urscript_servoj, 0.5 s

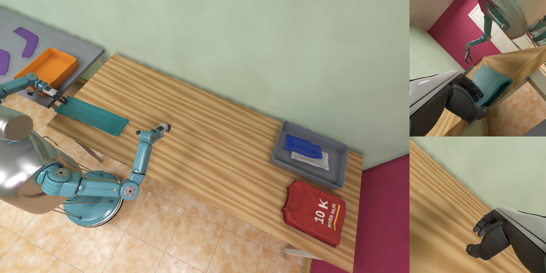R joints 52 46 -30 95 43 -68 21, 623 -326 123, 15 1 -99, 98 9 15, 31, tips 15 24 124, 21 70 126, 4 70 125. L joints 6 71 -16 71 144 -79 -111, 373 430 12, 12 -45 -88, -24 85 -47, 23, tips 16 -27 124, 21 -64 126, 4 -65 126. Torso joints 262. Base. Camera 263 -820 1296, 39 22 -90, 62 -78 8
servoj([0.9032, 0.8093, -0.5304, 1.6634, 0.7535, -1.1900, 0.3682]) # right
rq_move(172) # right
set_thumb([0.015, 0.024, 0.124]) # right
set_index([0.021, 0.070, 0.126]) # right
set_middle([0.004, 0.070, 0.125]) # right
servoj([0.1131, 1.2331, -0.2760, 1.2379, 2.5119, -1.3837, -1.9323]) # left
rq_move(195) # left
set_thumb([0.016, -0.027, 0.124]) # left
set_index([0.021, -0.064, 0.126]) # left
set_middle([0.004, -0.065, 0.126]) # left
set_torso([0.262])
set_base([0.000, 0.000, 0.0000])

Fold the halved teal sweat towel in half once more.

rq_move(171) # right
set_middle([0.004, 0.069, 0.125]) # right
servoj([0.0979, 1.2427, -0.2678, 1.2709, 2.5171, -1.3594, -1.9188]) # left
rq_move(245) # left
set_thumb([0.015, -0.035, 0.124]) # left
set_index([0.021, -0.051, 0.125]) # left
set_middle([0.004, -0.054, 0.126]) # left
